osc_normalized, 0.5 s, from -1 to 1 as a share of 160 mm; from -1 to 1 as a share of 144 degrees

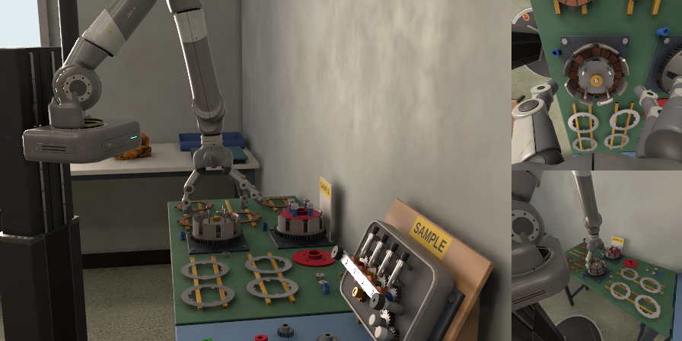R 367 192 120, 4 2 -100, 91 41 4, 140, tips 0 -83 177, 30 124 157, 0 81 179, -30 124 157. Base. Camera 1012 -1365 594, -31 93 -22, 95 32 -1

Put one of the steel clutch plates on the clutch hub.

[0.049, -0.229, 0.032, 0.001, 0.002, -0.115, -0.38, 0.000, 0.054, -0.002, 0.000, 0.000, 0.000, 0.000, -0.115, -0.003, 0.000, 0.000, 0.000, 0.000, 0.000, 0.000]
